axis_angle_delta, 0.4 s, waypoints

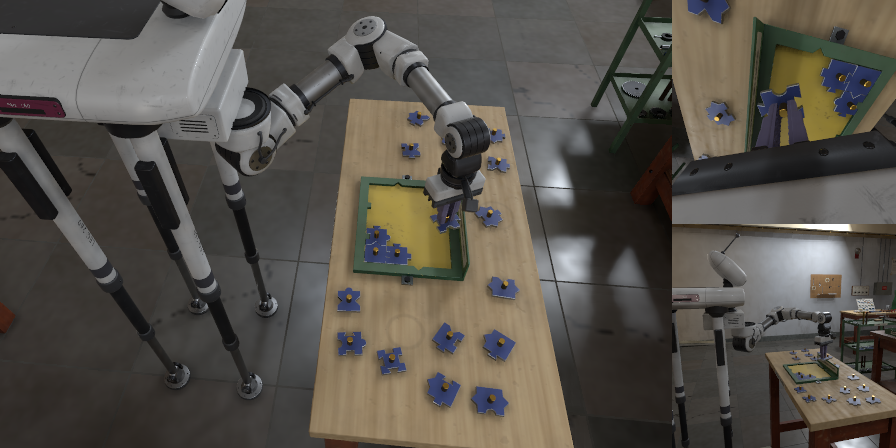R 686 -83 118, 1 0 -100, -90 -43 -1, 11. Base. Camera 510 -759 916, -6 62 -78, 100 9 0

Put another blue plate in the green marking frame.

position: -5.9 0.6 -2.0; rotation: -0.01 0.01 1.00 40.1; gripper: 0.0
base: 0.0 0.0 0.0
